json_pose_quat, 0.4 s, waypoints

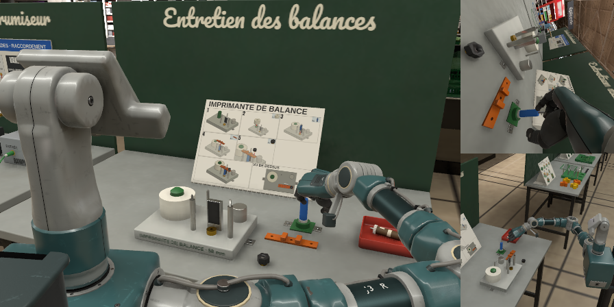R 640 -324 100, 61 -13 -78, 45 87 20, 25, tips 15 19 124, 15 74 125, 6 43 74, -10 40 66, -21 39 60. Base. Camera -319 -221 572, 94 11 -33, 11 -99 0
{"arm": {"position": [0.640, -0.324, 0.100], "rotation": [0.329, 0.252, 0.910, 0.017], "gripper": 0.025, "thumb": [0.015, 0.019, 0.124], "index": [0.015, 0.074, 0.125], "middle": [0.006, 0.043, 0.074], "ring": [-0.010, 0.040, 0.066], "little": [-0.021, 0.039, 0.060]}, "base": [0.000, 0.000, 0.000]}

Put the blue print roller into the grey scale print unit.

{"arm": {"position": [0.668, -0.291, 0.088], "rotation": [0.381, 0.119, 0.916, -0.041], "middle": [0.006, 0.044, 0.075]}}
